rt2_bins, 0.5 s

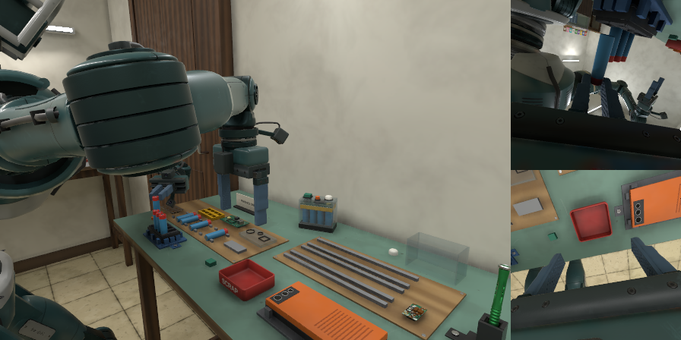R 357 -337 158, 0 0 -100, 0 -100 0, 99. L 342 57 103, -70 -71 -9, 71 -70 0, 17. Base. Camera 47 -775 347, 61 77 -21, 78 -62 -3

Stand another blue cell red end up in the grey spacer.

0 128 128 128 128 128 128 26 116 116 118 128 128 128 233 128 128 128
